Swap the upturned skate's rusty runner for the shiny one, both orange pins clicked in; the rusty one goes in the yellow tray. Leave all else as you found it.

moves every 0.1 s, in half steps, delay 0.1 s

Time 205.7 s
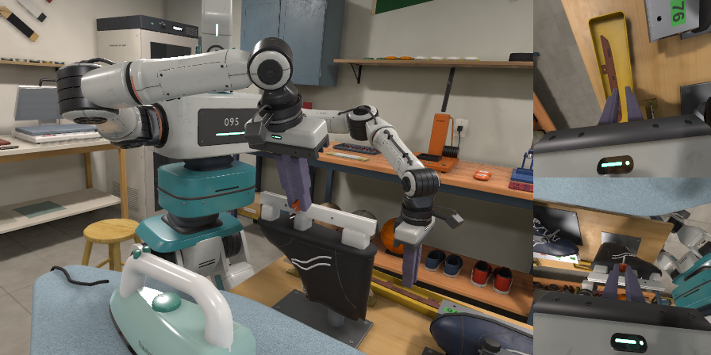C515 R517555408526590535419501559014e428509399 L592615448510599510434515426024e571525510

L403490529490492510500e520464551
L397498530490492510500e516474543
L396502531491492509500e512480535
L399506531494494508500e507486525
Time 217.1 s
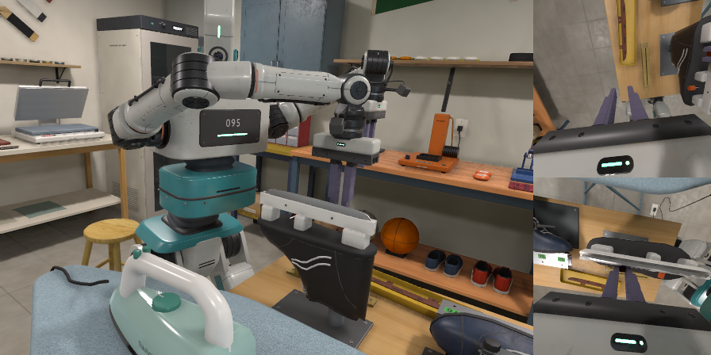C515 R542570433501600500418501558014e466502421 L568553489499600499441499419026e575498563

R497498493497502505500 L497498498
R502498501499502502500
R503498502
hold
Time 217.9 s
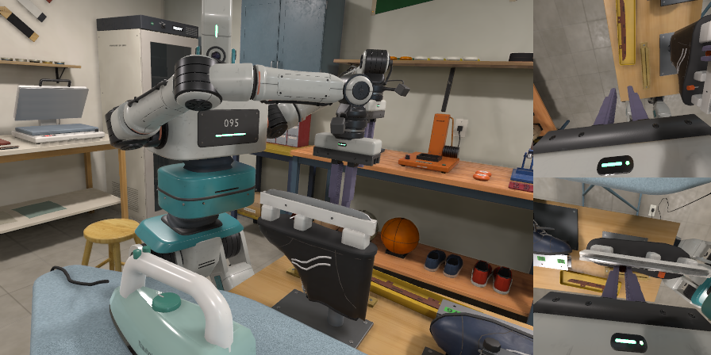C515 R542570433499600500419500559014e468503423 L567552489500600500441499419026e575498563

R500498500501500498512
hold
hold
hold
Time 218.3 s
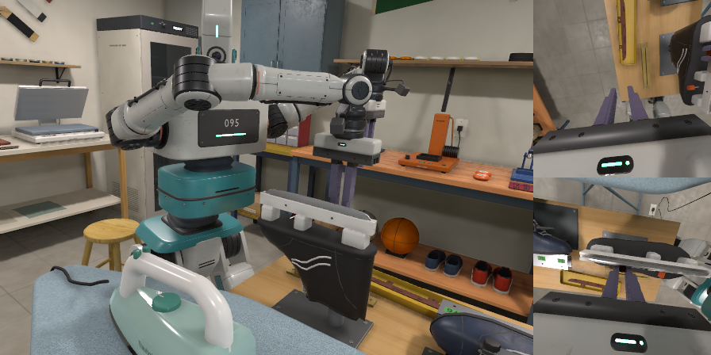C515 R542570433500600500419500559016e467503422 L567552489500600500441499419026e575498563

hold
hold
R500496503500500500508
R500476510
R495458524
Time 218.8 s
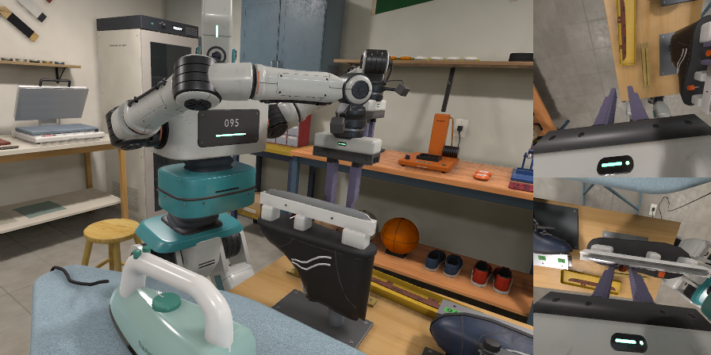C515 R542569433500600500419500559034e467503422 L567552489500600500441499419026e575498563

R467468543499504502500 L500500500
R440490556499506502500e457464484
R429508558500506500500
R430520553
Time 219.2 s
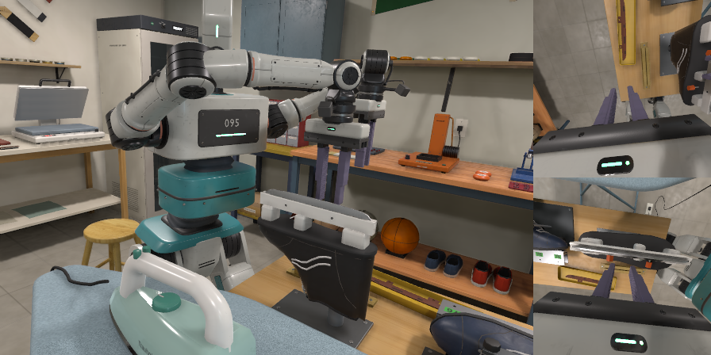C515 R535563442500600500421500561034e463497422 L567552489499600500441499419026e575498563

R443530542502502501500
R459532530502502501500
R478522516
R494508505
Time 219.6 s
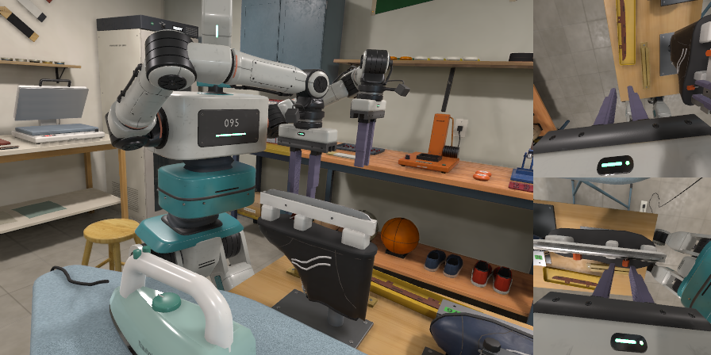C515 R522569451500600499422501563034e456494418 L567552489499600500441499419026e575498563

hold
hold
R500516500500500500494
R500534500
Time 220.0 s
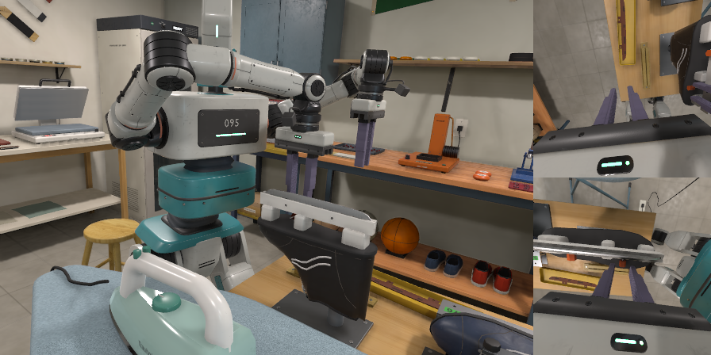C515 R522570452500600500422500563034e456494417 L567552489500600500441499419026e575498563

R500540500
R500536500502500501500
R500520500
R500506500
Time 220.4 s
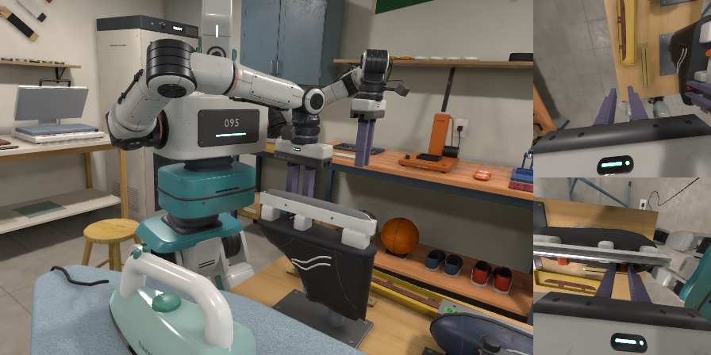C515 R522578452499600500422499563028e457498416 L567552489500600500441499419026e575498563

hold
R500500500500500500472
hold
hold
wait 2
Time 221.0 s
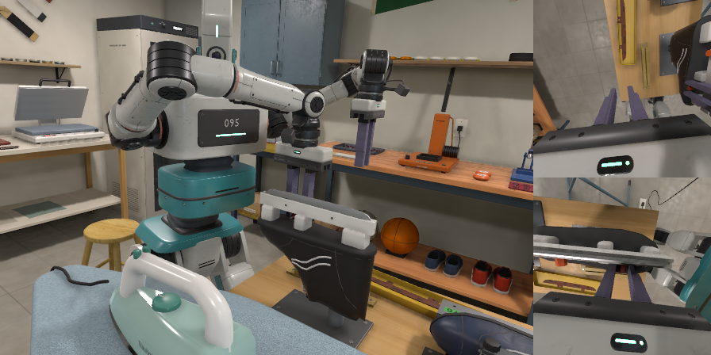C515 R522578452500600500422499563024e457498416 L567552489500600500441499419026e575498563

hold
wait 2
R504484508500498500500
R508468516500496500500
R504460515500494500500
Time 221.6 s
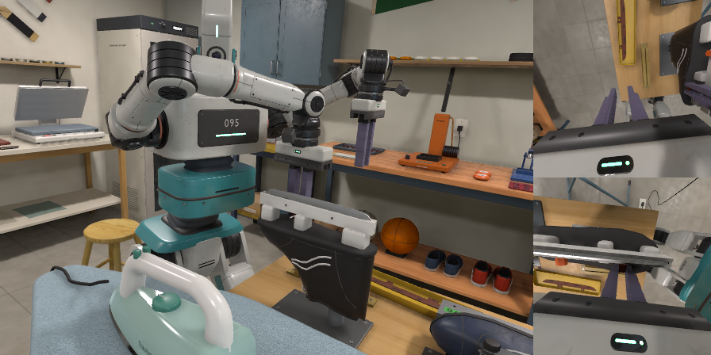C515 R522577453499600500422499562016e457498416 L567552489500600500441499419026e575498563

R496462509500492500500e491478509
R495476504
hold
hold
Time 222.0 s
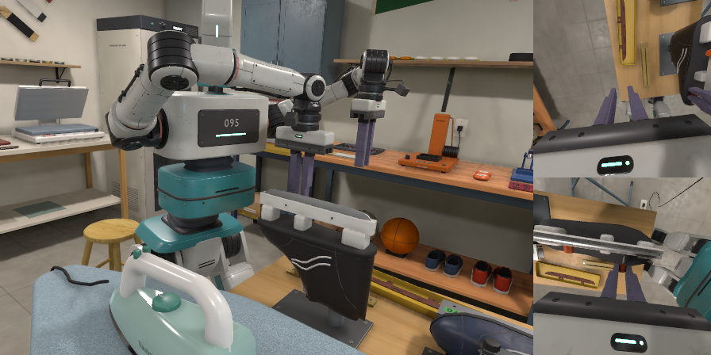C515 R522570455500600500419500559016e457494419 L567552489500600500441499419026e575498563

hold
R493500490498500499500
R486500478
R483500473
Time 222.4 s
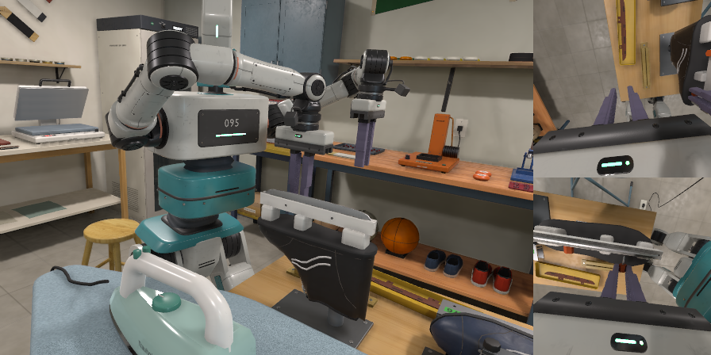C515 R521570454500600500419500559016e456494418 L567552489500600500441499419026e575498563

R483500476499500502500
R485502480
hold
hold
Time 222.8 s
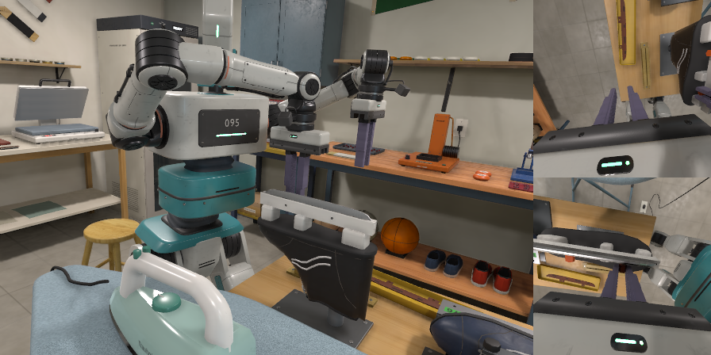C515 R519569451501600501419500559016e452494415 L567552489499600499441499419026e575498563

R486502478495500504500
R479502470494500505500
R474502461491502506500
R470502456489502509500
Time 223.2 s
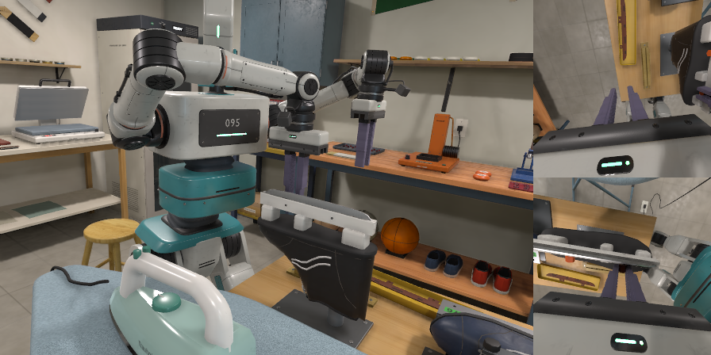C515 R519569450501600501419500558016e451495414 L568553490499600499441499419026e575498563

R472500460 L495498494
hold
R472502460 L493498493
hold
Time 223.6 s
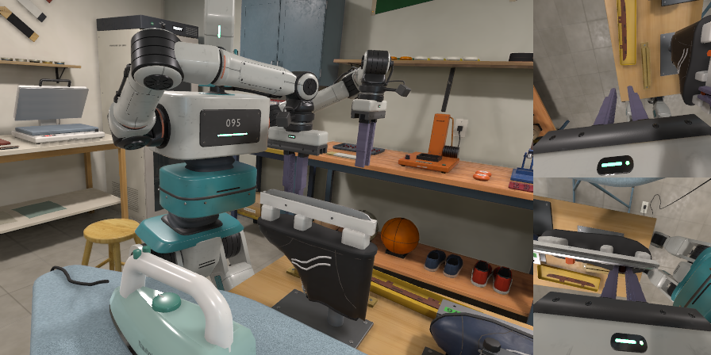C515 R518569450501600501418501558016e450495414 L568553490499600499441499419026e575498563

R474502461
R479502470491504509500
R488502482494502505500 L496498495
R496502492495502504500
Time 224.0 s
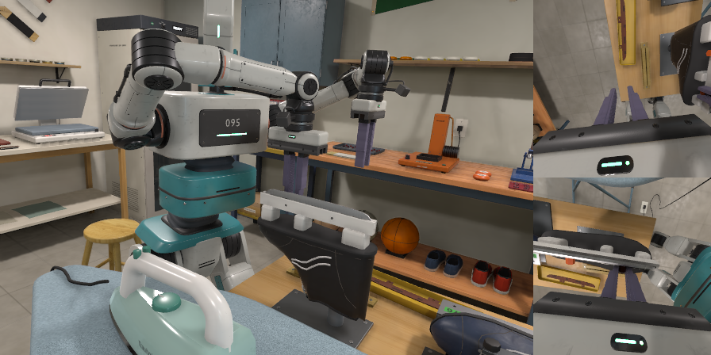C515 R518569450501600501419500558016e450495414 L567553489499600499441499419026e575498563

R502502501498502503500
R502500504499500502500
R502500504500500500500
R504500505 L500500503
